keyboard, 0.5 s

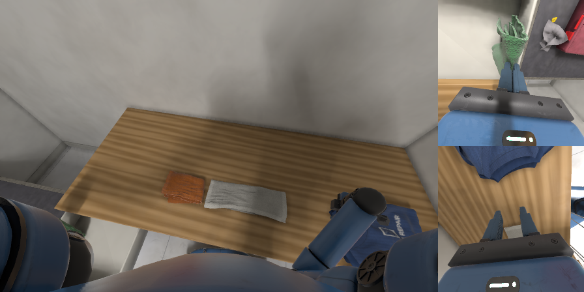R 460 718 193, 16 98 12, -33 17 -93, 38. L -759 838 143, -19 98 4, -96 -20 20, 6. Base. Head 3 54. Camera 1712, 0 81 58, 100 0 0

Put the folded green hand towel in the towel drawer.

L> d52 f28 s10 x2
